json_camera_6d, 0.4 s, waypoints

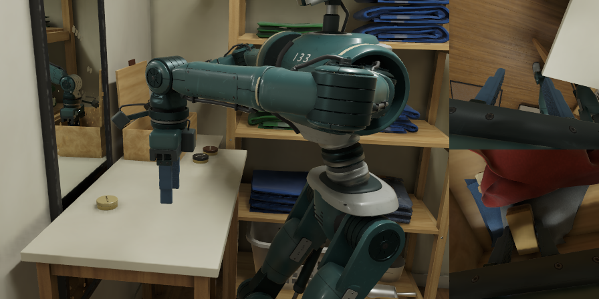R -207 -25 1734, -1 96 30, 15 -29 95, 34. L -99 72 848, -2 95 31, 8 -31 95, 60. Base. Camera 542, 2 -95 -30
{"right": {"position": [-0.207, -0.025, 1.734], "rotation": [-0.989, -0.052, 0.136, 0.146, -0.292, 0.945], "gripper": 0.034}, "left": {"position": [-0.099, 0.072, 0.848], "rotation": [-0.997, -0.044, 0.069, 0.079, -0.305, 0.949], "gripper": 0.060}, "base": [0.000, 0.000, 0.000]}

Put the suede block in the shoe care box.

{"right": {"position": [-0.206, -0.018, 1.736], "rotation": [-0.989, -0.052, 0.136, 0.145, -0.293, 0.945], "gripper": 0.029}, "left": {"position": [-0.099, 0.073, 0.848], "rotation": [-0.997, -0.044, 0.069, 0.079, -0.305, 0.949], "gripper": 0.060}, "base": [0.000, 0.000, 0.000]}
